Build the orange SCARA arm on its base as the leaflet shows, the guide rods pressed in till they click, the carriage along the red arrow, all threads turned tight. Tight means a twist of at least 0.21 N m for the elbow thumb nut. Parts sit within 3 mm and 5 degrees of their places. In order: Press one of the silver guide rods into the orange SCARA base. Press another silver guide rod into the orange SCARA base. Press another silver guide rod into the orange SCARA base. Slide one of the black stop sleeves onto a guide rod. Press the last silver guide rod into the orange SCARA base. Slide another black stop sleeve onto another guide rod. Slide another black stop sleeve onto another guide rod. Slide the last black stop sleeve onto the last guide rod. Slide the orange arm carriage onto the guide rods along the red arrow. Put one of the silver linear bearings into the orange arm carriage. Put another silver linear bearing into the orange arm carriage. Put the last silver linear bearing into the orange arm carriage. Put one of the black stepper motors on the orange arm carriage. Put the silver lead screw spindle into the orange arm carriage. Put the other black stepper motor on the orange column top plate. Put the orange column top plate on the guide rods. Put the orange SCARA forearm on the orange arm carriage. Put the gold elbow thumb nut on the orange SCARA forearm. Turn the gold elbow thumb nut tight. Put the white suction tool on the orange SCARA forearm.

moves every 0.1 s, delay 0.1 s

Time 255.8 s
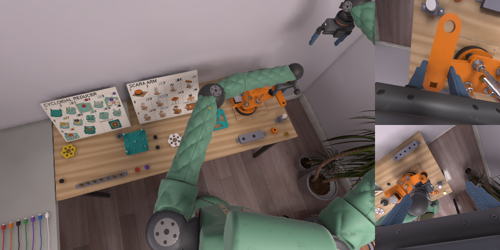C570 R660707431500600500600500497110e692648306 L634789410501600500403501475040e521704355

L498498499
hold
L498498499
L496498498
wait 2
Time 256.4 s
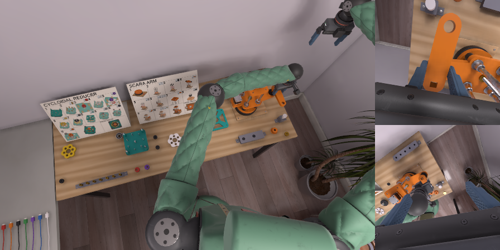C570 R660708431500600500600500497110e692648306 L633789410501600500403501475040e520704355

hold
L499499499500499500500
L500501499
L500502499
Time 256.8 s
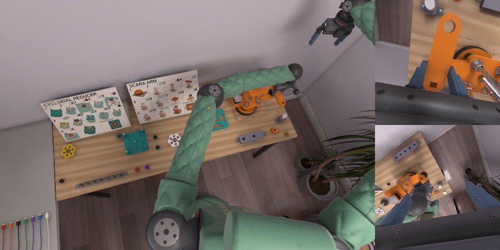C570 R660707431500600500600500497110e692648306 L634789410501600500403501474040e521704355

L500503500
L499503500500499500500
L499503499
L499503499
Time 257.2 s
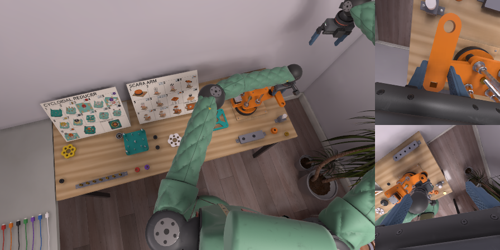C570 R660708431500600500600500497110e692648306 L634792410500600500404500473040e522706355

L499503499
L498503499
L498503499
L499504499
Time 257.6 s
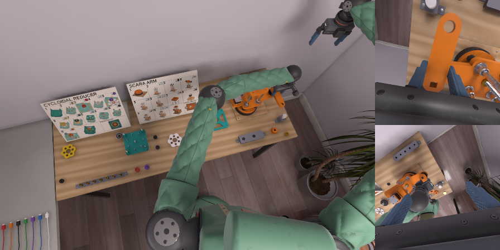C570 R660707431500600500600500497110e692648306 L634794410501600500404500473040e522707355

L499504498
L499504498
L498503499
L498503499
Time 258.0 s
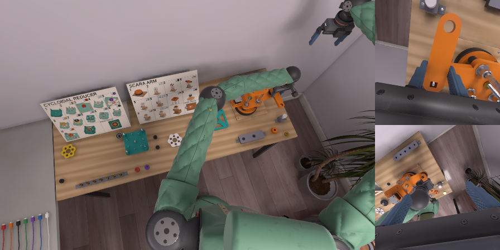C570 R660708431500600500600500497110e692648306 L634796410500600500404500473040e523708354

L498503499
L499504499
L499504499500499500500
L499503499500498500500
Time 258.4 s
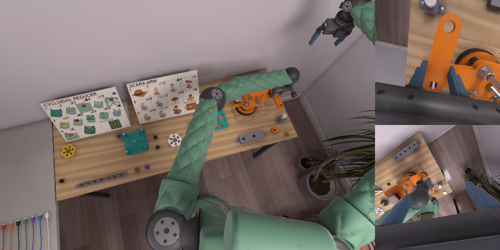C570 R660708431500600500600500497110e692648306 L634799410500600500404500473040e523710354

L499503499501498500500
L499502498
L498498498500500500500
hold
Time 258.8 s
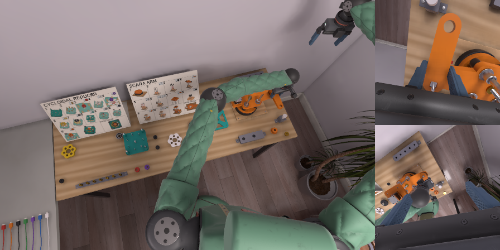C570 R660707431500600500600500497110e692648306 L634799410501600500404501472040e523710354

hold
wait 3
L498498499500500500515
hold
hold
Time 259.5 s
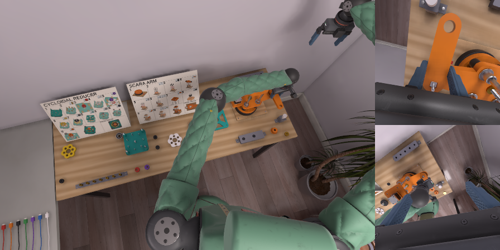C570 R660708431500600500600500497110e692648306 L634799410501600500404501472048e523710354

hold
hold
R499498498 L499492498
L499483498
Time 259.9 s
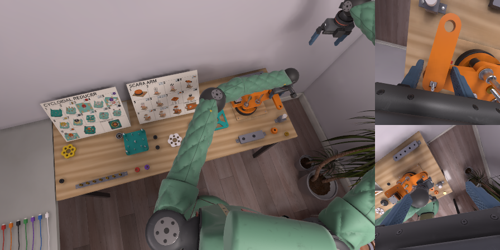C570 R660708431500600500600500497110e692648306 L634799410501600500404500472055e523710354

L501473494
L505466487500499500491
L511473474500497500500
L517488461500495500500
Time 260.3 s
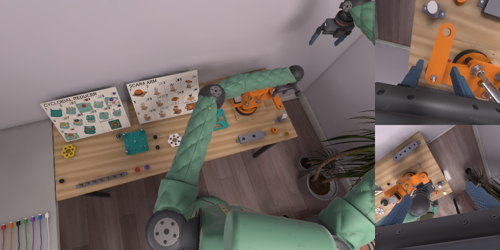C570 R660707431500600500600500497110e692648306 L637788405501600500405501470054e521703355

L521504452500494500500
L522511452500494500500
L521516453500493500500
L521520453500493500500
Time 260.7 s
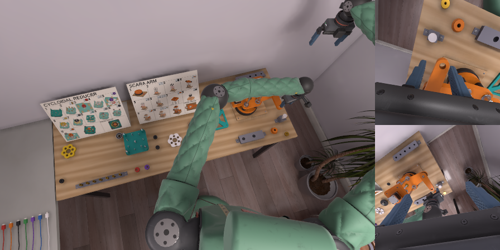C570 R660708431500600500600500497110e692648306 L646792386500600501408501461046e526704353

L520524455499494500500
L519526457499494500500
L517530461500495500500
L515535463500496500500
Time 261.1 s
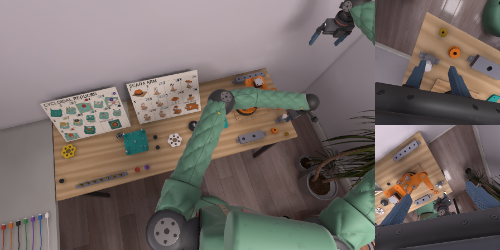C570 R660707431500600500600500497110e692648306 L654804368500600500412500453046e534710350

L513539470500497500500
L508541479500498500500
L504535487
L501524495
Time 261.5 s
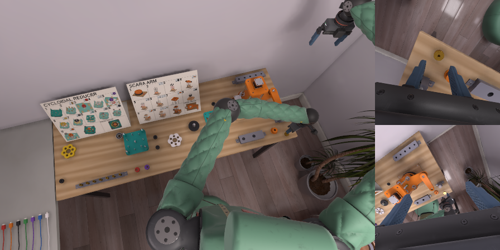C570 R660708431500600500600500497110e691648307 L659820359500600500413500451046e540721345

L499513498501499500500
hold
hold
L499498499
